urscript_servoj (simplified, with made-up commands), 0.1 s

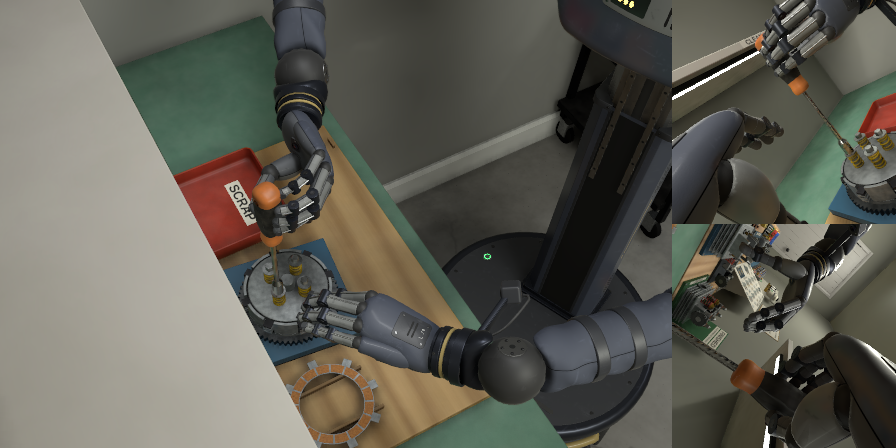R joints 41 69 -69 110 -102 -18 77, 588 -235 283, 100 2 0, -2 100 0, 26, tips 15 30 123, 23 70 126, 4 71 127, -13 72 123, -28 65 109. L joints 45 10 -46 63 103 -45 -71, 610 -91 185, 15 -60 -78, -19 76 -62, 96, tips 15 12 123, 21 -106 124, 4 -106 125, -13 -107 122, -28 -104 102. Torso joints 858. Base. Camera 999 203 1117, -44 -36 -82, -63 78 0
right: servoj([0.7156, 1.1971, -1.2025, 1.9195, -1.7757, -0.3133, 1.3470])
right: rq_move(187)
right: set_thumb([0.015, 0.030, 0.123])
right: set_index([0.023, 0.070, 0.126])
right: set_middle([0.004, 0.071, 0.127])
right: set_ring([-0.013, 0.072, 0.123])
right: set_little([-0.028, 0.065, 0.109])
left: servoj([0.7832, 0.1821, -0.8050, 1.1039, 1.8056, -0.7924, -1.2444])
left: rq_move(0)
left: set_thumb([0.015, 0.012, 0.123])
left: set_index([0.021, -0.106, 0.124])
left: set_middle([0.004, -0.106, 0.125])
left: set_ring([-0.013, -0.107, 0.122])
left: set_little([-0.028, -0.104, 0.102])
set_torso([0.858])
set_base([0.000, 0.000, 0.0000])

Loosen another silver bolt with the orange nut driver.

right: servoj([1.0242, 1.2195, -1.5417, 1.8082, -2.3295, -0.4607, 1.9695])
right: rq_move(226)
right: set_thumb([0.020, 0.068, 0.105])
right: set_index([0.020, 0.042, 0.115])
right: set_middle([0.005, 0.053, 0.119])
right: set_ring([-0.012, 0.060, 0.119])
right: set_little([-0.028, 0.062, 0.109])
left: servoj([0.7838, 0.1809, -0.8045, 1.1008, 1.8063, -0.7932, -1.2461])
set_base([0.000, 0.000, 0.0001])
